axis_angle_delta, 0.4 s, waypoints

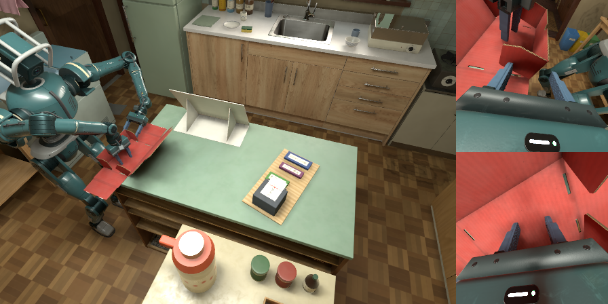R 407 9 876, 13 -1 -99, -26 -96 -2, 52. L 331 167 898, -2 -90 -43, -100 3 0, 75. Base. Camera 1269 -648 1945, -25 62 -74, 93 37 -1

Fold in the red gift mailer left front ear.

right position: 0.0 0.0 -0.8; rotation: 0.99 -0.13 0.00 0.9; gripper: 5.2
left position: 1.0 -2.2 0.0; rotation: 0.31 -0.52 0.80 0.2; gripper: 4.9
base: 0.0 0.0 0.0
